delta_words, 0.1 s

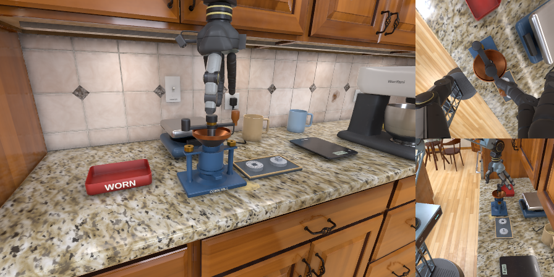R 23 71 531, -1 100 1, 19 -1 98, 91, tips 0 -80 176, 30 124 157, 0 34 178, -30 124 157. Camera 1234, 0 31 95, 100 -2 0

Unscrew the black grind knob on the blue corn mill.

R right 3 up 11 near 9 cw 9 close 12t500513500i500501499m500499500r500501499
